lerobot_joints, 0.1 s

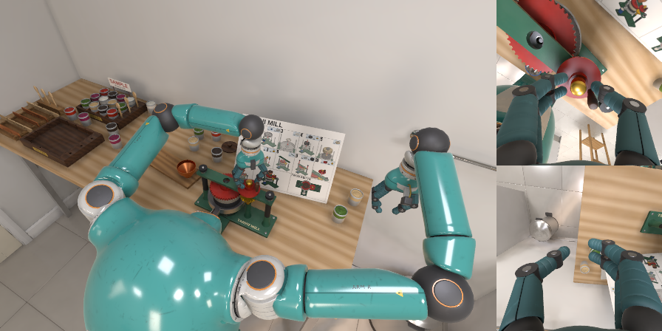R joints 103 98 -65 93 109 -111 -76, 399 -450 312, 0 0 -100, -15 99 0, 27, tips 0 -23 146, 12 21 146, -12 22 147. L joints 110 34 -64 99 -77 99 41, 382 -31 215, 1 0 -100, 64 -77 1, 35, tips 0 26 145, 12 -25 147, -12 -26 146. Torso joints 469. Base. Camera -187 -289 926, 64 30 -71, 45 -89 3
{"right_j1.pos": 102.9, "right_j2.pos": 98.5, "right_j3.pos": -64.5, "right_j4.pos": 92.6, "right_j5.pos": 108.8, "right_j6.pos": -111.5, "right_j7.pos": -76.3, "right_grip.pos": 22, "right_thumb_x.pos": 0.0, "right_thumb_y.pos": -22.8, "right_thumb_z.pos": 145.6, "right_index_x.pos": 11.5, "right_index_y.pos": 21.1, "right_index_z.pos": 146.1, "right_middle_x.pos": -11.5, "right_middle_y.pos": 21.8, "right_middle_z.pos": 146.7, "left_j1.pos": 109.6, "left_j2.pos": 33.8, "left_j3.pos": -64.4, "left_j4.pos": 99.2, "left_j5.pos": -77.1, "left_j6.pos": 98.9, "left_j7.pos": 41.0, "left_grip.pos": 28, "left_thumb_x.pos": 0.0, "left_thumb_y.pos": 26.4, "left_thumb_z.pos": 145.4, "left_index_x.pos": 11.5, "left_index_y.pos": -24.8, "left_index_z.pos": 146.6, "left_middle_x.pos": -11.5, "left_middle_y.pos": -26.3, "left_middle_z.pos": 146.4, "t1.pos": 469.0, "forward.pos": 0.0, "left.pos": 0.0, "turn_left.pos": 0.0}

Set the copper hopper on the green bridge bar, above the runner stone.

{"right_j1.pos": 102.9, "right_j2.pos": 98.5, "right_j3.pos": -64.5, "right_j4.pos": 92.6, "right_j5.pos": 108.8, "right_j6.pos": -111.5, "right_j7.pos": -76.3, "right_grip.pos": 22, "right_thumb_x.pos": 0.0, "right_thumb_y.pos": -23.2, "right_thumb_z.pos": 145.5, "right_index_x.pos": 11.5, "right_index_y.pos": 21.3, "right_index_z.pos": 146.2, "right_middle_x.pos": -11.5, "right_middle_y.pos": 21.7, "right_middle_z.pos": 146.7, "left_j1.pos": 110.3, "left_j2.pos": 33.8, "left_j3.pos": -64.0, "left_j4.pos": 98.7, "left_j5.pos": -76.5, "left_j6.pos": 99.4, "left_j7.pos": 40.9, "left_grip.pos": 27, "left_thumb_x.pos": 0.0, "left_thumb_y.pos": 25.8, "left_thumb_z.pos": 145.3, "left_index_x.pos": 11.5, "left_index_y.pos": -25.3, "left_index_z.pos": 146.5, "left_middle_x.pos": -11.5, "left_middle_y.pos": -25.7, "left_middle_z.pos": 146.3, "t1.pos": 469.1, "forward.pos": -0.1, "left.pos": 0.1, "turn_left.pos": 0.0}
